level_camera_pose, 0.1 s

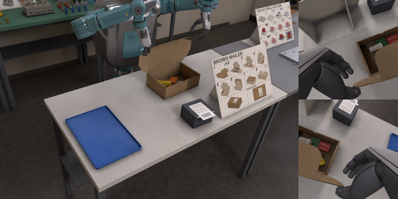R 13 640 1283, -4 80 60, 31 58 -75, 31, tips 15 24 124, 21 70 125, 4 70 125. L 295 641 1492, -56 80 21, -63 -57 52, 31, tips 15 -24 124, 21 -70 126, 4 -70 125. Base. Camera 905, 4 60 80, 100 -6 0
R503660571496580560531558425031t500500500i500500500m500500500 L574660623444580521437443552031t500500500i500500500m500500500 B500500500

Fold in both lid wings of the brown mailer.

R503661572491587549540548422031 L573661624456587522437453561031
